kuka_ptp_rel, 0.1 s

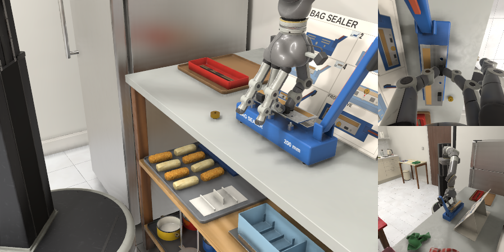R joints 5 83 -33 41 17 74 94, 774 -215 114, 0 0 -100, -81 -59 0, 5, tips 0 -15 175, 30 98 176, 0 13 177, -30 108 170. Torso joints 945. Base. Camera 666 -1195 547, -11 88 -46, 99 12 -1

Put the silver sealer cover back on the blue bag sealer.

PTP_REL {A1 0.21, A2 0.41, A3 0.09, A4 -0.60, A5 0.00, A6 0.25, A7 0.00}
GRIP(0.0)
